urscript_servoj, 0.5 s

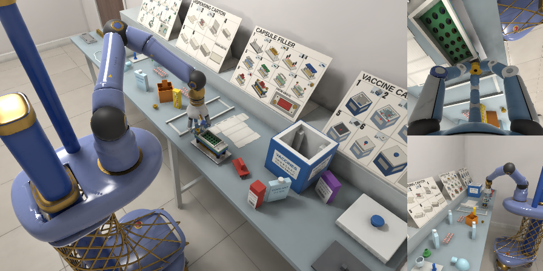R joints -61 59 -76 129 73 61 172, 416 8 91, 2 1 -100, -62 78 0, 16, tips 0 -16 145, 16 8 145, -12 6 145. Torso joints 562. Base. Camera -102 -710 906, 44 57 -69, 79 -61 0
servoj([-1.0591, 1.0267, -1.3290, 2.2434, 1.2667, 1.0643, 2.9991])
rq_move(226)
set_thumb([0.000, -0.016, 0.145])
set_index([0.016, 0.008, 0.145])
set_middle([-0.012, 0.006, 0.145])
set_torso([0.562])
set_base([0.000, 0.000, 0.0000])

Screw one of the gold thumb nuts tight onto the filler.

servoj([-1.0645, 1.0130, -1.3325, 2.2426, 1.2467, 1.0709, 2.9688])
rq_move(219)
set_thumb([0.000, -0.019, 0.145])
set_index([0.018, 0.009, 0.145])
set_middle([-0.013, 0.007, 0.145])
set_base([0.000, 0.000, 0.0002])
